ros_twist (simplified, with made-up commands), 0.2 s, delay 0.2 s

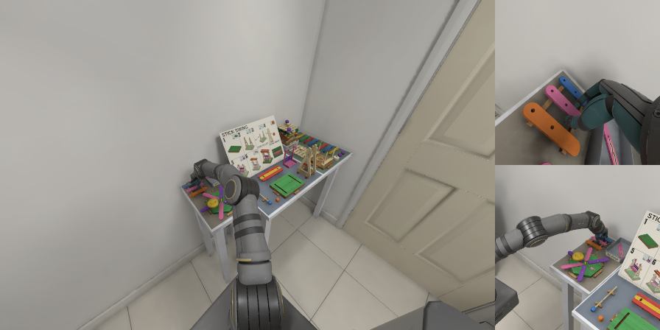R 652 -197 797, 0 0 -100, 99 -13 0, 10, tips 13 23 104, 12 55 106, 6 37 63. Base. Camera -1 95 1440, 54 -58 -60, -73 -68 0

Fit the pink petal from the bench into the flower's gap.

twist: {linear: {x: 0.000, y: 0.000, z: 0.000}, angular: {x: 0.00, y: 0.00, z: 0.00}}
gripper: {position: 0.000}
thumb: {thumb_x: 0.000, thumb_y: 0.005, thumb_z: -0.003}
index: {index_x: -0.003, index_y: -0.006, index_z: -0.007}
middle: {middle_x: 0.000, middle_y: 0.000, middle_z: -0.013}
cmd_vel: {linear: {x: 0.000, y: 0.000}, angular: {z: 0.00}}
